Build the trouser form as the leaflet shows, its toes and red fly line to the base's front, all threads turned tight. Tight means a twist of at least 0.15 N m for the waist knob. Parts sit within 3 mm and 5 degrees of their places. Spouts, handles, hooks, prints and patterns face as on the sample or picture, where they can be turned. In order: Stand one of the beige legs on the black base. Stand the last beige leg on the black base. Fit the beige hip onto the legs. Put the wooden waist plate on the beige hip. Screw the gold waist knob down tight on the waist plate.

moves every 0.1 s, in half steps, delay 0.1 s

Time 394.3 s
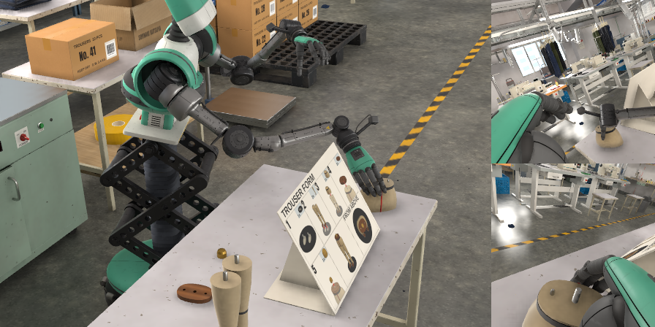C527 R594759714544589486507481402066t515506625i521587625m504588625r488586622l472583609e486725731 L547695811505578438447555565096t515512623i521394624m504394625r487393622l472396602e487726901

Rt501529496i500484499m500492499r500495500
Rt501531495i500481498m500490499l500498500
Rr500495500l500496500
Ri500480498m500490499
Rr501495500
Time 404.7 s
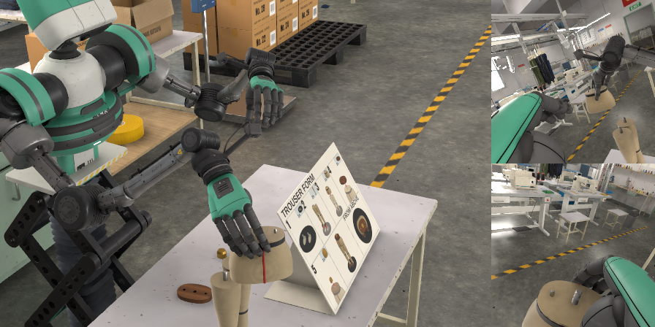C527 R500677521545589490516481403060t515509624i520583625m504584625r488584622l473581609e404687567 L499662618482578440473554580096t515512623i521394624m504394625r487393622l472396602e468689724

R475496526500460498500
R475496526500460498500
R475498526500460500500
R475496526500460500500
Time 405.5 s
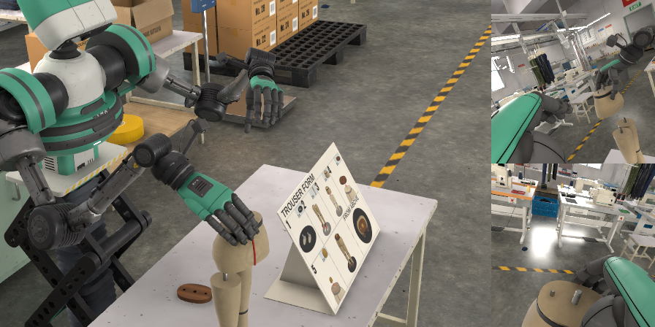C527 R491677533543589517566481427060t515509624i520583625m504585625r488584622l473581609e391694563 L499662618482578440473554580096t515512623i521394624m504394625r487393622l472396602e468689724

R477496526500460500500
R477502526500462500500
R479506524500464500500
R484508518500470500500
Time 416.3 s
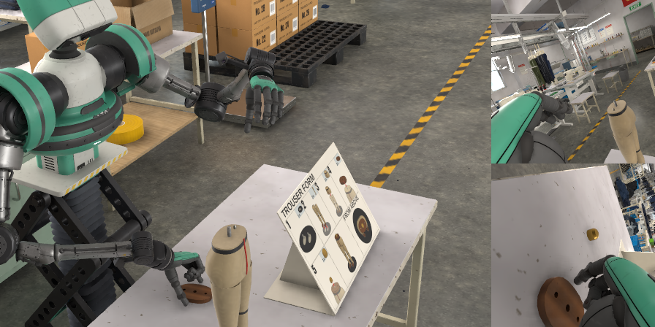C527 R456773607540591486532500595050t515502625i515591626m506543573r490540565l479539559e352712576 L499662618482578440473554580096t515512623i521394624m504394625r487393622l472396602e468689724

Rt500496499i500504499m500500501r500500501l500500501
hold
R500500500t500498499i500502499
Rt500504500i500496500
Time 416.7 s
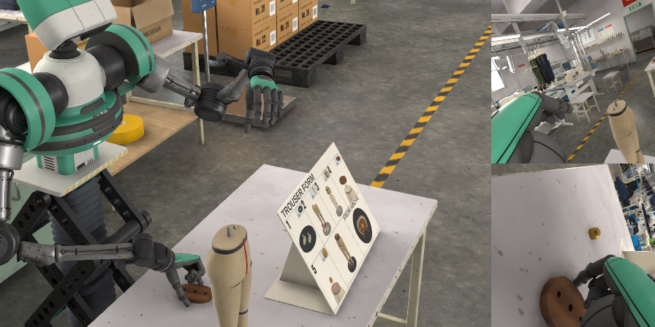C527 R456773607540591486532500595052t515501624i515593625m506543574r490540566l479539560e352712576 L499662618482578440473554580096t515512623i521394624m504394625r487393622l472396602e468689724

Rt500506500i500495500
Rt500505500i500495500
Rt500505500i500495500
Rt500505500i500495500
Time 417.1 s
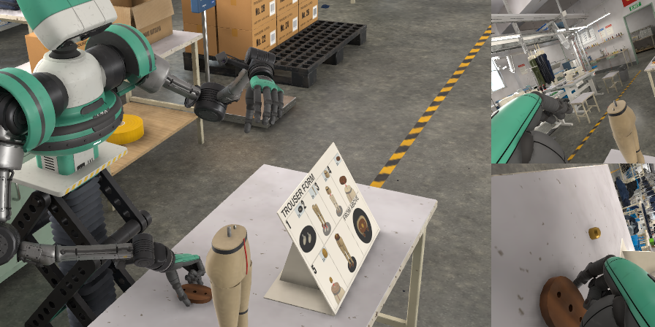C527 R456774607540591486532500595044t516506624i515588625m506543574r490540566l479539560e352712576 L499662618482578440473554580096t515512623i521394624m504394625r487393622l472396602e468689724

Ri500495500
Rt499500500i500499500
Rt500508500i501491500m500500499r500500499l500500499
Rt500518499i501482499m500500497r500500497l501500497
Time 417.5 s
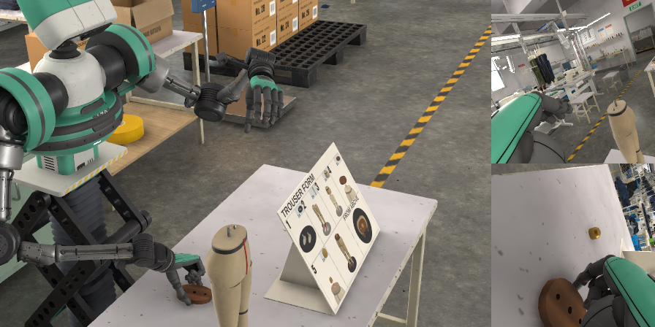C527 R456774607540591486532500595040t515508624i515584625m506543574r490540566l479539560e352712576 L499662618482578440473554580096t515512623i521394624m504394625r487393622l472396602e468689724

Rt502524497i502477497
Rm500500497r500500497l501501497
Rt502525496i502477496m500500497r500500497l501500497
Rm500500497
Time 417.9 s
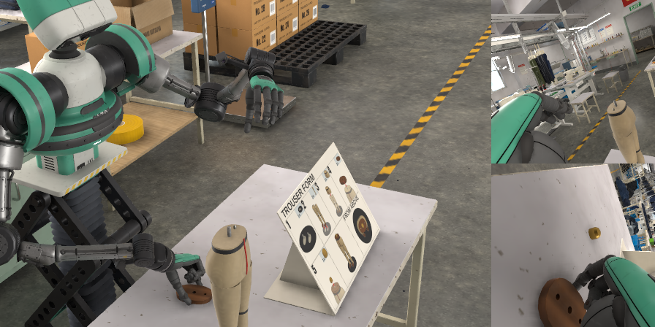C527 R456774607540591486532500595038t516510624i515583626m506543570r490540562l479539556e352712576 L499662618482578440473554580096t515512623i521394624m504394625r487393622l472396602e468689724

Rm500500497r500500497l500500498
R500496500
R500476500m500500497r500501497l500500498
R500450498
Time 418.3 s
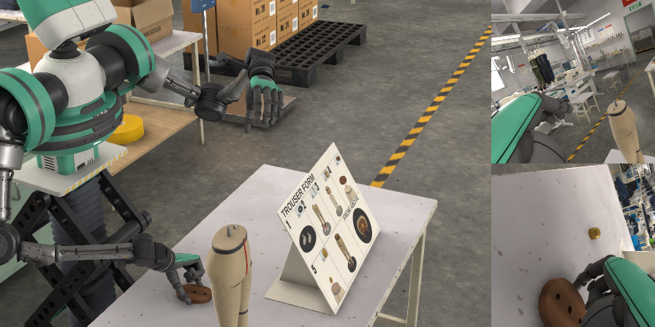C527 R456772607540591486532500595038t516510624i515583625m506543567r490540559l479539554e352712576 L499662618482578440473554580096t515512623i521394624m504394625r487393622l472396602e468689724

R503422492500506500500m500500497l500501498
R506402482500512500500
R513392471502520500500m500501498r499501499
R516392463500526500500e503494490
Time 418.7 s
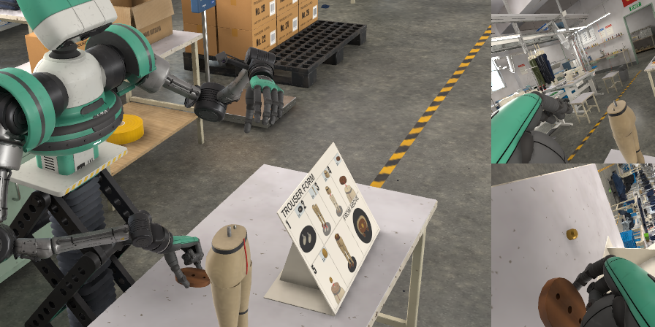C527 R458754604539591483540500592038t516510624i515583625m506544564r490541557l478540552e351709572 L499662618482578440473554579096t515512623i521394624m504394625r487393622l472396602e468689724

R518394460500530500500m500501499r500501499l500501499e511498495
R520394458500532500500
R521394456500532500500
R521394456500530500500r499502499
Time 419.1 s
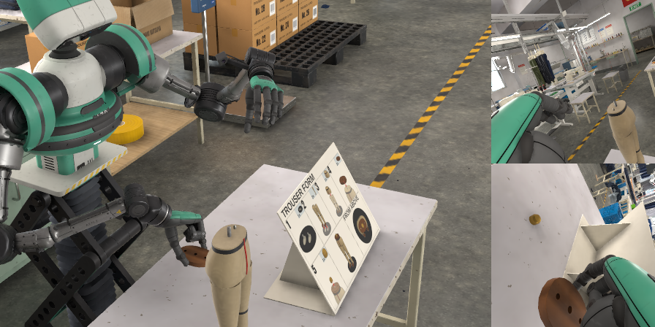C527 R462732595534591475559500581038t516510624i515583625m506545563r490542556l478541551e354709570 L499662619482578440473554579096t515512623i521394624m504394625r487393622l472396602e468689724

R518394458500530500500
R518394458500530500500e555492489
R520394458500532500500
R520394458500532500500
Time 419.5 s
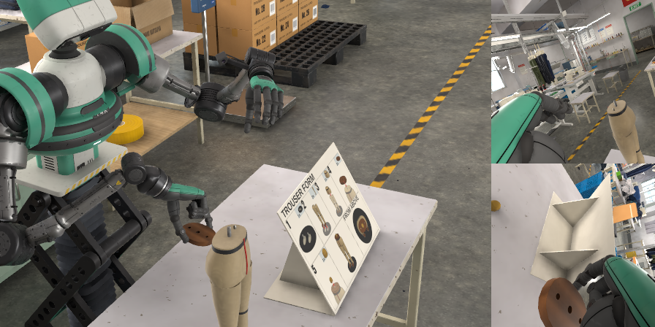C527 R465710586528591469575500566038t516510624i515583625m506545563r489543556l478541551e365707567 L499662618482578440473554580096t515512623i521394624m504394625r487393622l472396602e468689724

R520394458500530500500
R521394456500530500500
R521394456500532500500
R521396456498532500500e582452486
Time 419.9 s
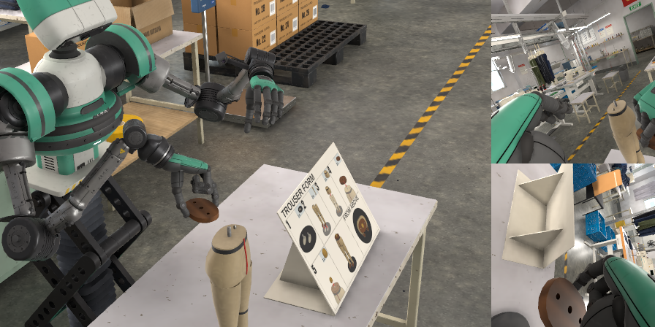C527 R469688577521591463588499548038t516510624i515583625m506545563r489543556l478541551e381700563 L499662618482578440473554580096t515512623i521394624m504394625r487393622l472396602e468689724

R523408452498534500500
R526424446500538500500
R526450444500540500500
R528474443500540500500
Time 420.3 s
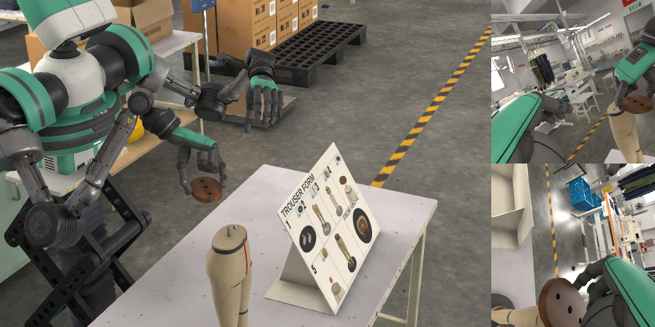C527 R474672566510591459597500523038t516510624i515583625m506545563r489543556l478541551e394690561 L499662619482578440473554579096t515512623i521394624m504394625r487393622l472396602e468689724

R528492443498540500500
R526496442498540500500
R526500442498540500500
R528500443500540500500
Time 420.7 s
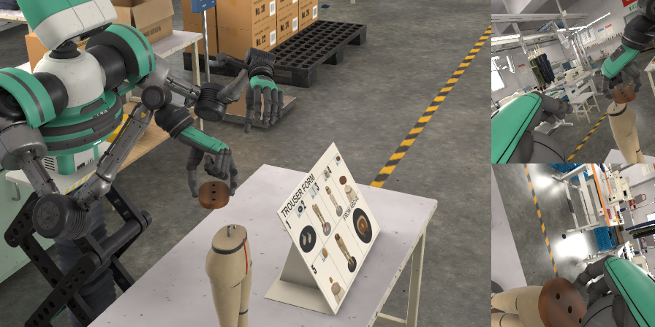C527 R479671554497591458600500494038t516510624i515583625m506545563r489543556l478541551e398685560 L499662618482578440473554580096t515512623i521394624m504394625r487393622l472396602e468689724

R526500444498540500500
R523500448498536500500
R518500458498528498500
R515500471500520498500
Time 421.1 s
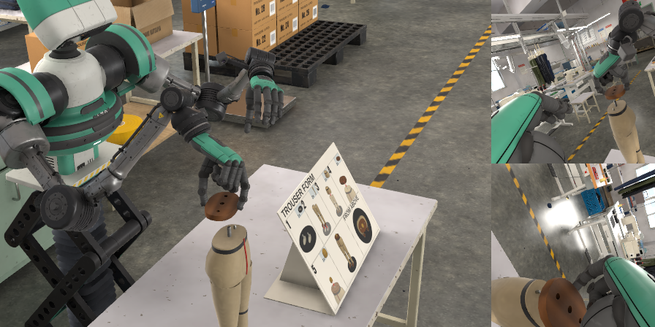C527 R484671543487590459595500469038t516510624i515583625m506545563r489543556l478541551e403680561 L499662618482578440473554580096t515512623i521394624m504394625r487393622l472396602e468689724

R508498485
R503498494498504500500
hold
hold
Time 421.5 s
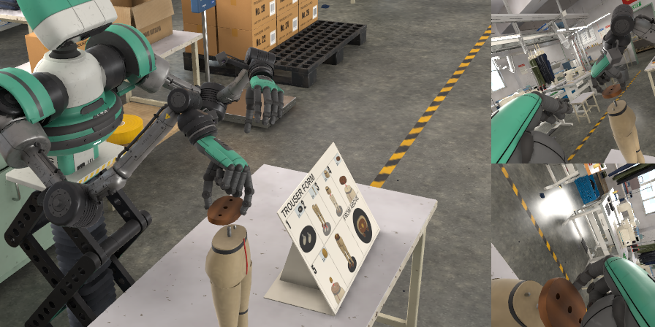C527 R485671541485590460593500464038t516510624i515583625m506545563r489543556l478541551e404679561 L499662618482578440473554580096t515512623i521394624m504394625r487393622l472396602e468689724

R502512500500500500500
R504524496500502502500
R504528496500504502500
R504524496
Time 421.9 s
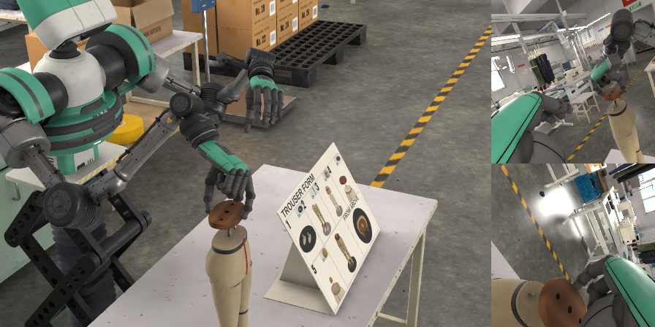C527 R485675540484590460593500463038t516510624i515583625m506545563r489543556l478541551e403681561 L499662618482578440473554580096t515512623i521394624m504394625r487393622l472396602e468689724

R502514498500502500500
hold
R500500500
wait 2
R500502502
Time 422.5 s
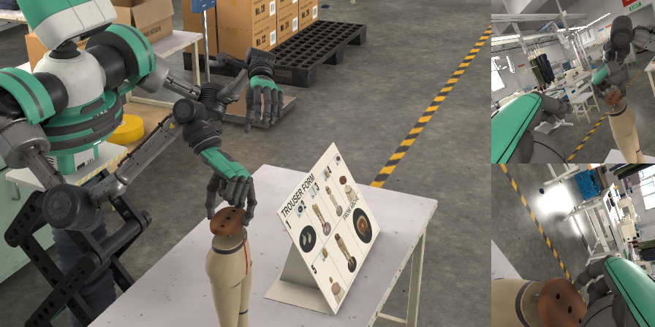C527 R486677540483590460593500462038t516510624i515583625m506545563r489543556l478541551e403681562 L499662618482578440473554580096t515512623i521394624m504394625r487393622l472396602e468689724

R500506502
R500510500
R500510500
R500510500
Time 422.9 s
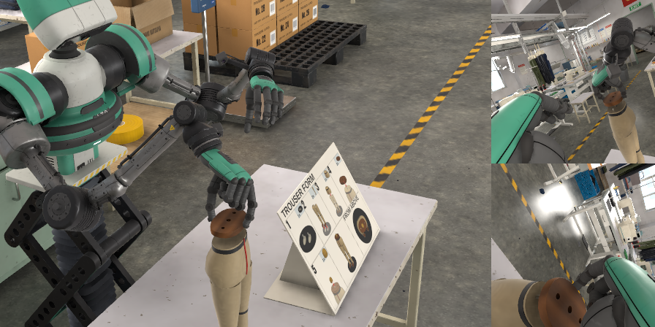C527 R486679540483590460593500462038t516510624i515583625m506545563r489543556l478541551e402682562 L499662618482578440473554580096t515512623i521394624m504394625r487393622l472396602e468689724

R500510500
R500510500
R500508500
R500508500
